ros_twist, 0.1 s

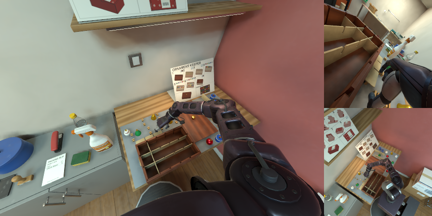R 457 -147 46, -1 12 -99, -9 99 13, 37, tips 13 5 95, 13 73 96, 5 36 63, -9 34 55, -18 32 50. Base. Head -20 50. Camera 124 -29 704, 60 -22 -77, -34 -94 0

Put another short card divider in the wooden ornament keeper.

twist: {linear: {x: -0.009, y: 0.048, z: -0.061}, angular: {x: 0.05, y: -0.01, z: 0.04}}
gripper: {position: 0.037}
thumb: {thumb_x: 0.000, thumb_y: 0.000, thumb_z: 0.000}
index: {index_x: 0.000, index_y: 0.000, index_z: 0.000}
middle: {middle_x: 0.000, middle_y: 0.000, middle_z: 0.000}
ring: {ring_x: 0.000, ring_y: 0.000, ring_z: 0.000}
little: {little_x: 0.000, little_y: 0.000, little_z: 0.000}
cmd_vel: {linear: {x: 0.000, y: 0.000}, angular: {z: 0.00}}
head: {pan: 0.00, tilt: 0.00}
